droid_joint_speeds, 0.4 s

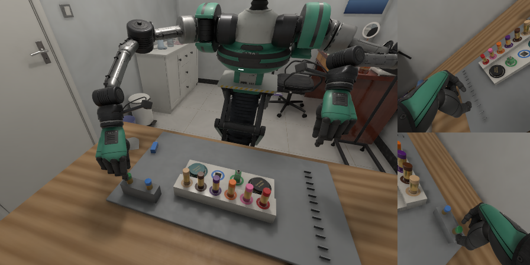R joints 96 45 -112 66 112 -35 -19, 647 -274 884, -1 0 -100, 87 50 -1, 17, tips 15 25 125, 15 70 125, 6 44 74, -10 40 66, -21 39 60. L joints 37 76 -35 136 51 -75 56, 426 243 971, -1 -1 -100, -100 -1 1, 15, tips 15 -26 125, 16 -68 126, 6 -43 74, -10 -40 66, -21 -39 60. Torso joints 274. Base. Camera 928 51 1292, -77 -26 -59, -32 95 0

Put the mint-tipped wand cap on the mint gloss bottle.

[-0.07, -0.02, 0.02, -0.03, -0.02, 0.06, -0.02, 1.00, 0.003, 0.025, -0.005, 0.002, -0.024, -0.004, 0.000, 0.000, -0.003, 0.000, 0.000, -0.002, 0.000, 0.000, -0.003, 0.00, 0.00, 0.00, 0.00, 0.00, 0.00, 0.00, 0.85, 0.000, 0.000, 0.000, 0.000, 0.000, 0.000, 0.000, 0.000, 0.000, 0.000, 0.000, 0.000, 0.000, 0.000, 0.000, 0.000, 0.000, 0.000, 0.000]
